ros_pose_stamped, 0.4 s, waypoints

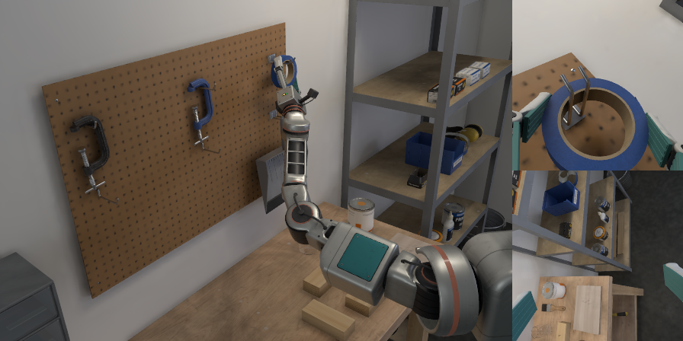R 426 -289 651, 68 0 -73, -45 -78 -42, 144. L 838 525 715, 88 -1 48, 41 -50 -76, 108. Camera -839 732 1176, 89 -5 -44, -7 -100 -4
right_pose: {position: {x: 0.4263, y: -0.2886, z: 0.6511}, orientation: {x: -0.879, y: 0.305, z: -0.346, w: 0.120}}
right_gripper: {position: 0.1439}
left_pose: {position: {x: 0.8384, y: 0.5248, z: 0.7148}, orientation: {x: -0.442, y: 0.257, z: -0.746, w: 0.427}}
left_gripper: {position: 0.1084}

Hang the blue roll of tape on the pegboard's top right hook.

right_pose: {position: {x: 0.4257, y: -0.2882, z: 0.6509}, orientation: {x: -0.879, y: 0.305, z: -0.346, w: 0.120}}
right_gripper: {position: 0.1440}
left_pose: {position: {x: 0.8379, y: 0.5257, z: 0.7151}, orientation: {x: -0.441, y: 0.259, z: -0.745, w: 0.429}}
left_gripper: {position: 0.1436}
